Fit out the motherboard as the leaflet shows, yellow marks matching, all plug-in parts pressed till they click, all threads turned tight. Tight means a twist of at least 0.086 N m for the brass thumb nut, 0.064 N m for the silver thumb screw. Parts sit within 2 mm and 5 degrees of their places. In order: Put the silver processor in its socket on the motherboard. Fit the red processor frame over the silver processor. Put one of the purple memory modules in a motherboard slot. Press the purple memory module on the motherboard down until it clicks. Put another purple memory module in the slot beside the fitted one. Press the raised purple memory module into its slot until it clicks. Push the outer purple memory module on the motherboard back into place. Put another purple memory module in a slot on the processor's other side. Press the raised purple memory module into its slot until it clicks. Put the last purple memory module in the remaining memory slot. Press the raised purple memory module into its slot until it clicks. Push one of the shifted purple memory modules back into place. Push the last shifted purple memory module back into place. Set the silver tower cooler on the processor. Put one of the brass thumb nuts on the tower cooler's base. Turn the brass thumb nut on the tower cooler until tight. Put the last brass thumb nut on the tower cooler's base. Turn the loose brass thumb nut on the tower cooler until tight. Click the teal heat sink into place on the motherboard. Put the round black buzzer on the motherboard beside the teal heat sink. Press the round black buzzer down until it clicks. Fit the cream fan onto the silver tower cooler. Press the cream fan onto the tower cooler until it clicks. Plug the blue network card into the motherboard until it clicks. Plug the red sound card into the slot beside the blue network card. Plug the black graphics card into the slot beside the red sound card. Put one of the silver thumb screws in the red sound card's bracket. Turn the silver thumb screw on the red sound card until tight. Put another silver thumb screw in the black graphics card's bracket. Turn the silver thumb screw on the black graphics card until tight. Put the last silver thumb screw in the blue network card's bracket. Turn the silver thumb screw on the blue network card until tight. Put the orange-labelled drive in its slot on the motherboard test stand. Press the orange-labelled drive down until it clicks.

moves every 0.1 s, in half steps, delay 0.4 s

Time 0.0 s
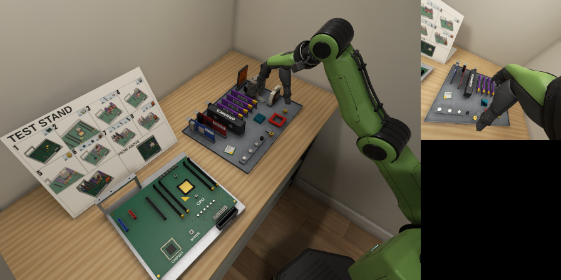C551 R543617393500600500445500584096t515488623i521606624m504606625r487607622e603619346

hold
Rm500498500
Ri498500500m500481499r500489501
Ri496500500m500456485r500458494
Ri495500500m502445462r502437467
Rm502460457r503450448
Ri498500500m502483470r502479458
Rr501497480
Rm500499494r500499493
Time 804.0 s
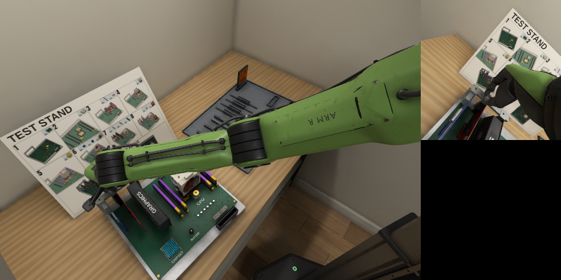C551 R425656332502600504418499558000t507537625i523554626m506545569r490541562e518596326

hold
Rt504499500i499502500
Rt502496500i499505500
Rt501496499
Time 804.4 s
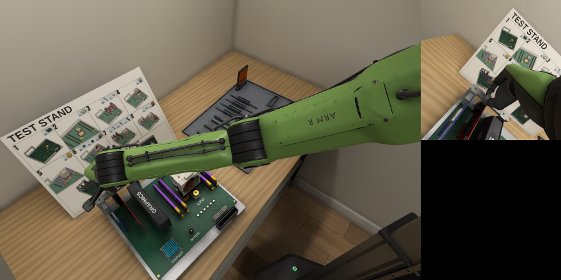C551 R425656332502600504418499558001t510535624i519556626m506545569r490541562e518596326

Rt496498499i503503499
Rt491501500i509499500
Rt488504500i511496500
Rt491506500i508494500
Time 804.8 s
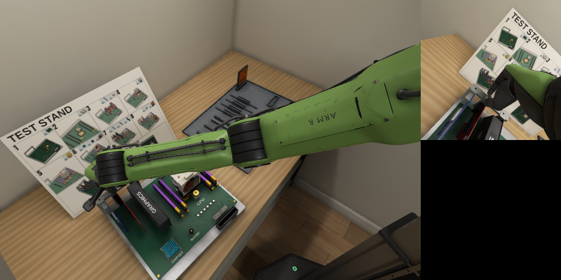C551 R425656332502600504418499558005t516532625i516559626m506545569r490541562e518596326

Rt498508500i502493499
Rt506510499i496490498
Rt510512498i494488496
Rt511506499i496492497
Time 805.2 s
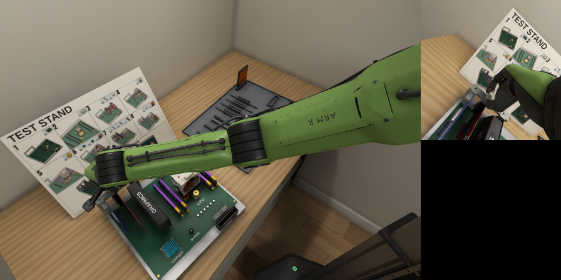C551 R425656332502600504418499558007t509531624i522561626m506545569r490541562e518596326

Ri497493497
Ri497492497
Rt510507497i496492496
Rt510508497i496491496
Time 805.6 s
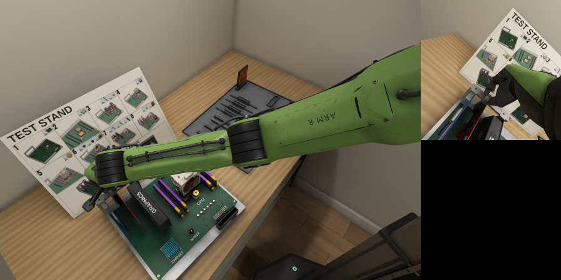C551 R425656332502600504418499558000t506540624i525553625m506545569r490541562e518596326

Rt510510496i496490495
Ri496489495
Rt509512496i497489496
hold
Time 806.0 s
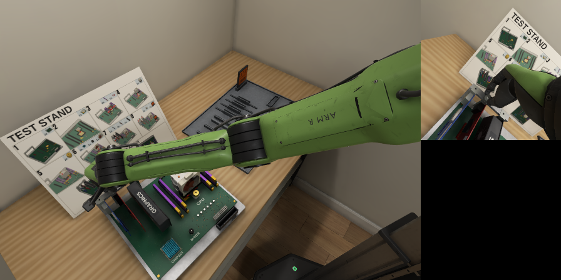C551 R425656332502600504418499558000t509537625i523555626m506545569r490541562e518596326

Rt504500500i499501500
Rt503497500i500504500
Rt502496500i499505500
Rt498497500i502503500
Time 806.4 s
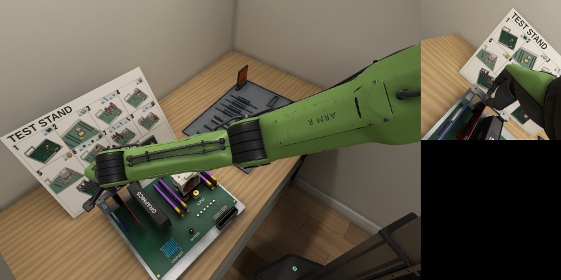C551 R425656332502600504418499558002t513534625i517557626m506545569r490541562e518596326

Rt493499500i507501500
Rt489503500i511497500
Rt489506500i510494500
Rt495507499i504493499
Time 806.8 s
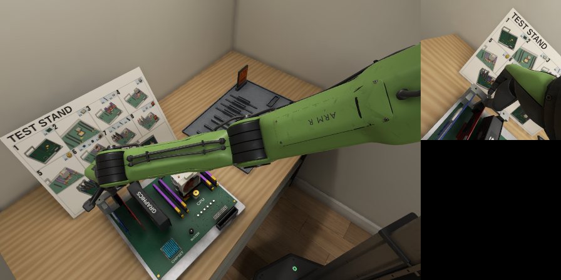C551 R425656332502600504418499558006t516532625i516560626m506545569r490541562e518596326

Rt503509499i498491498
Rt509512498i494488496
Rt510511498i495489496
Rt510507499i496493498
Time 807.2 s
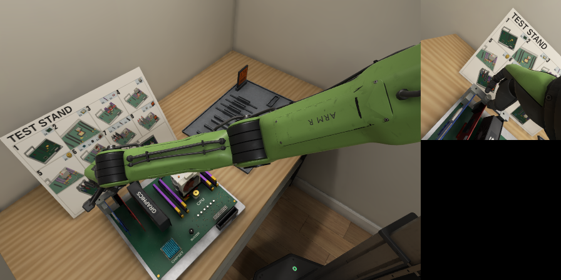C551 R425656332502600504418499558005t505532625i527559626m506545569r490541562e518596326

Rt510507498i496493497
Rt511507498
Rt510509497i496491496
Rt511510497
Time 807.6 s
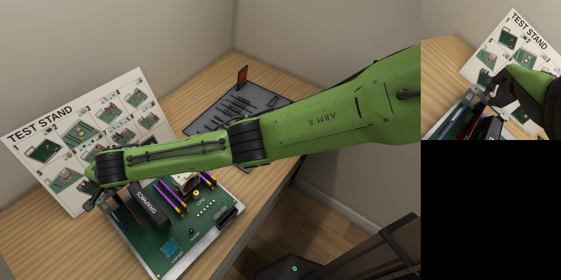C551 R425656332502600504418499558000t506538624i525553625m506545569r490541562e518596326

Rt511511496i497490496
Rt510512496i498489496
hold
hold
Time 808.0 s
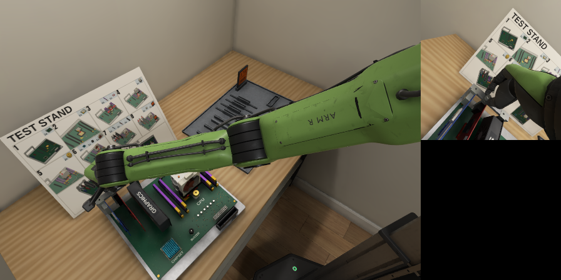C551 R425656332502600504418499558000t508536624i522555626m506545569r490541562e518596326

Rt504498500i498503500
Rt504495500i498505500
Rt502496499i499505499
Rt495498500i504502500
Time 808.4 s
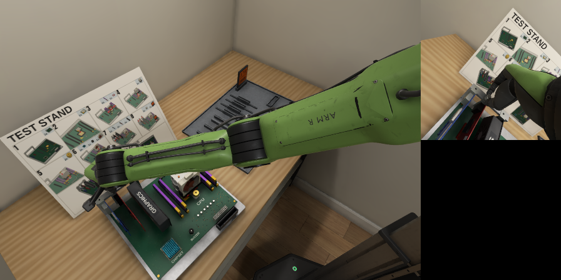C551 R425656332502600504418499558002t512534625i518557626m506545569r490541562e518596326

Rt490502500i509499500
Rt488505500i510495500
Rt492507500i507494500
Rt500508500i501492499
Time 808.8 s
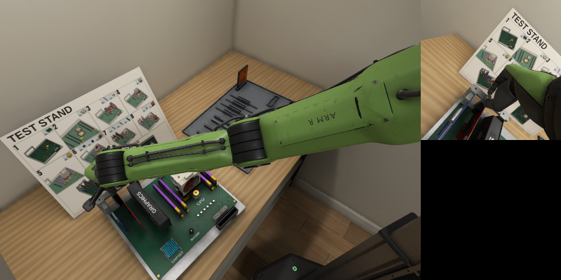C551 R425656332502600504418499558008t516530624i516561626m506545569r490541562e518596326

Rt507511499i496489497
Rt510512498i494488496
Rt510506499i495492497
Ri496493497
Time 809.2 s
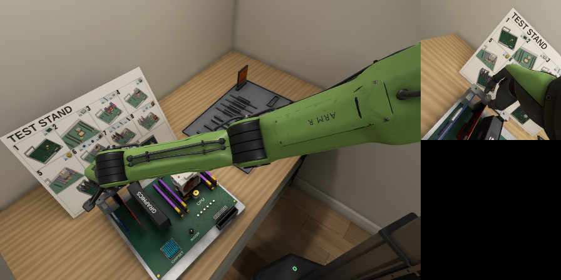C551 R425656332502600504418499558002t504534624i527557626m506545569r490541562e518596326

Rt511507498
Ri497492496
Rt510510497i496491496
Rt510511496
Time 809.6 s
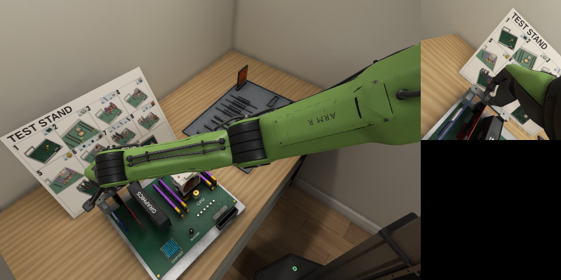C551 R425656332502600504418499558000t506539625i524553626m506545569r490541562e518596326

Rt511511496i497489496
Rt510512496
hold
Rt504499500i498502500
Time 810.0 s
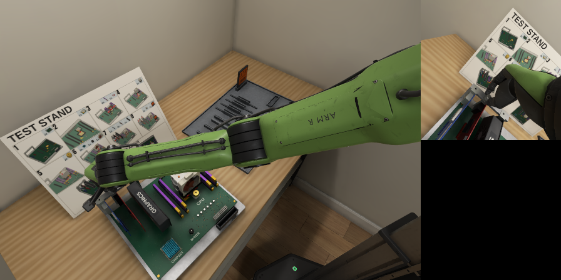C551 R425656332502600504418499558000t509536625i522555626m506545569r490541562e518596326

Rt503496499i498504499
Rt503496499i499505499
Rt498498500i503503500
Rt492500500i508500500
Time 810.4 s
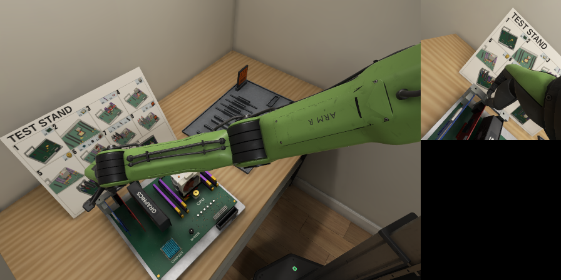C551 R425656332502600504418499558002t513534625i517557626m506545569r490541562e518596326

Rt488504500i510496500
Rt490506500i509494500
Rt496507500i503494500
Rt504510499i497491498
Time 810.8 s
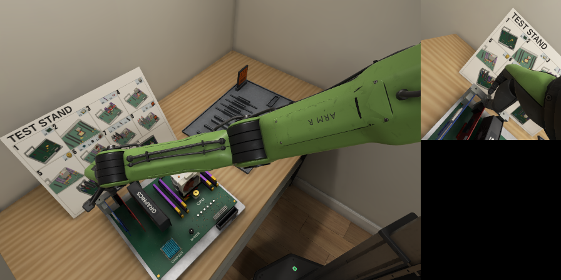C551 R425656332502600504418499558008t516530624i517562625m506545569r490541562e518596326

Rt510512498i494488496
Rt511507499i495491497
hold
Rt510507498i496492497
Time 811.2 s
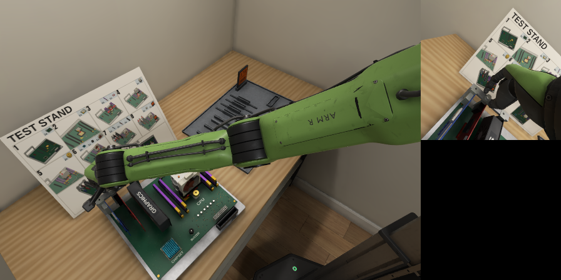C551 R425656332502600504418499558001t504535624i528556626m506545569r490541562e518596326

Rt510508497
Rt510509497i496491496
Rt510511497
Rt510512496i497490495
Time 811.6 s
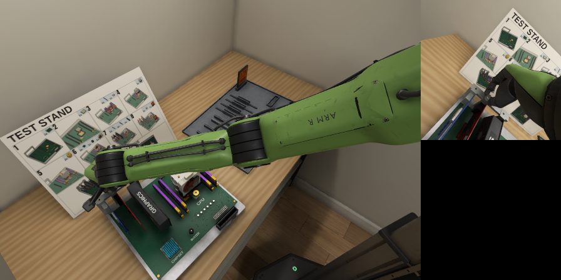C551 R425656332502600504418499558000t507537625i524554626m506545569r490541562e518596326

hold
Rt509513496
Rt505500500i498501500
Rt504497500i498503500
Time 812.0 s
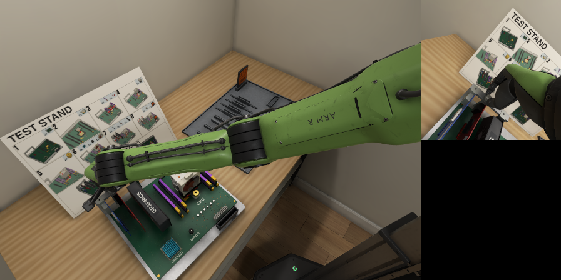C551 R425656332502600504418499558000t510535625i520556626m506545569r490541562e518596326

Rt503495500i498505500
Rt500497500i501503500
Rt494499500i506501500
Rt490503500i510498500
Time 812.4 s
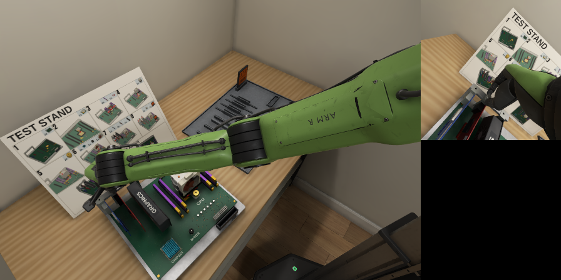C551 R425656332502600504418499558002t513534625i517558626m506545569r490541562e518596326

Rt489506500i510495500
Rt494507500i506494500
Rt501509499i499492499
Rt508511498i495489497
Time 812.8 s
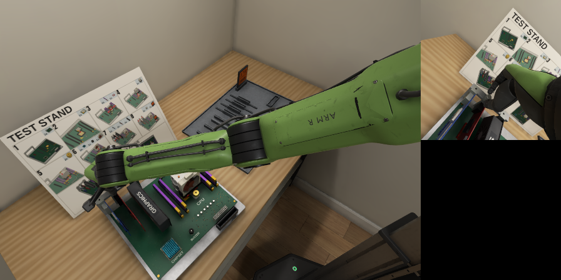C551 R425656332502600504418499558009t514530625i518562626m506545569r490541562e518596326

Rt510511498i494488496
Rt510506499i496492497
hold
Rt510507498i496492496
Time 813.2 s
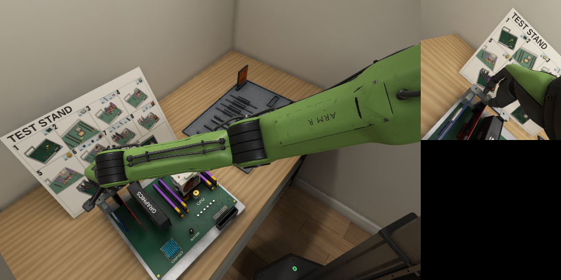C551 R425656332502600504418499558000t505537625i527555626m506545569r490541562e518596326

Rt511508497
Rt511509497i496491496
Rt510511496i496490496
Rt510512496
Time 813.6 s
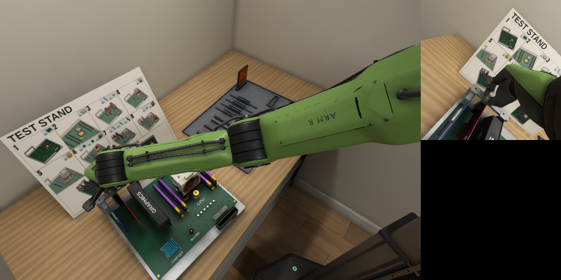C551 R425656332502600504418499558000t507538625i524554626m506545569r490541562e518596326

hold
hold
Rt504499500i498502500
Rt504496500i498505500
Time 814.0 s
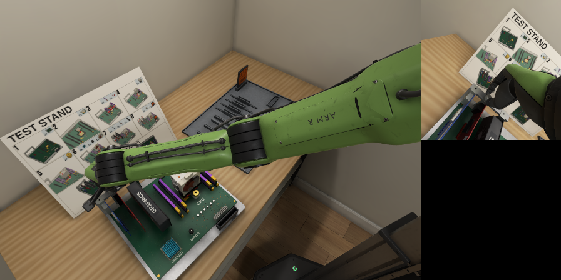C551 R425656332502600504418499558000t510535625i521556626m506545569r490541562e518596326

Rt503496500i499505500
Rt497498500i503503500
Rt491501500i508499500
Rt489505500i511496500
